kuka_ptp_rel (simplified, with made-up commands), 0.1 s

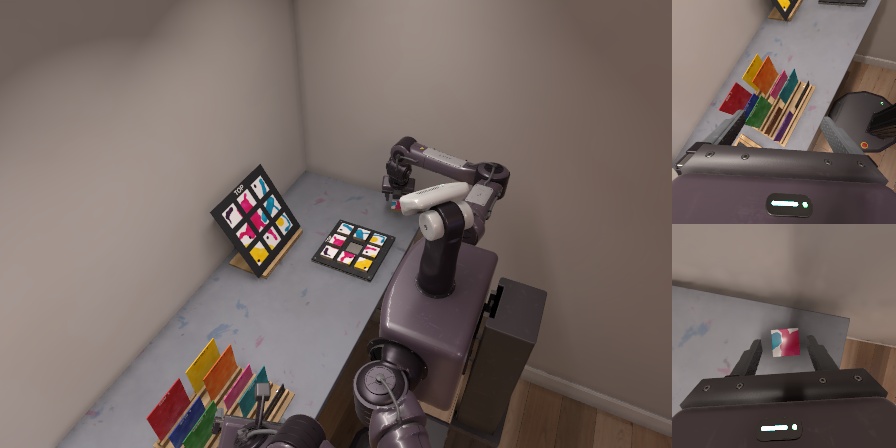R joints 113 100 -113 93 -80 -25 -24, 358 -651 51, 10 -37 -92, -96 -27 0, 64. L joints 86 137 -51 138 -65 52 -132, 284 351 287, 49 -47 -73, -86 -40 -32, 110. Torso joints 703. Base. Camera -65 635 1180, 34 -65 -68, -89 -45 -3

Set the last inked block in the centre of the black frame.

R: PTP_REL {A1 -0.87, A2 -0.24, A3 -0.89, A4 -0.39, A5 1.84, A6 0.21, A7 -0.21}
